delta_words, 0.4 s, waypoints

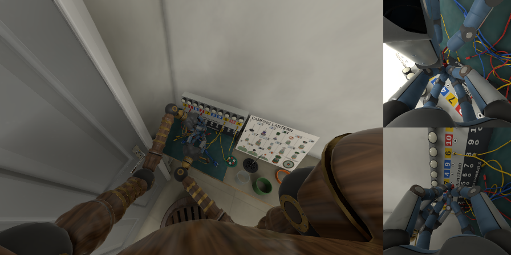R 61 751 459, 43 3 90, -61 75 26, 35, tips 0 -28 179, 27 0 179, 0 27 179, -28 0 179. L 89 763 541, 75 66 -1, -60 67 -43, 0, tips 0 8 179, 12 -6 180, -1 -6 177, -12 2 177. Base. Head -10 54. Camera 946, 0 81 58, 100 0 0

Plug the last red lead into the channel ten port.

R right 20 down 5 away 25 tipnear 8 ccw 7 tipright 5 close 3t500500500i499500499m500499500r501500500 L tipaway 0t500468475i454505460m501539465r541499465 B500500500 E500500
